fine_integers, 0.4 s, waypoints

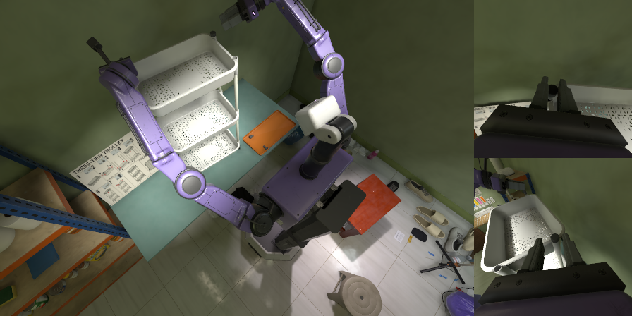R 632 -142 766, 47 79 -40, 86 -51 0, 38. L 722 260 764, 88 -25 -41, -27 -96 0, 21. Base. Camera 10 379 1259, 33 -29 -90, -70 -72 -2
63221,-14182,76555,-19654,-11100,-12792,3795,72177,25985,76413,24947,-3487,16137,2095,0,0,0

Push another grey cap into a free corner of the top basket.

63185,-14190,76565,-19650,-11101,-12792,3795,72266,26133,75327,24948,-3476,16152,6,1,-1,0
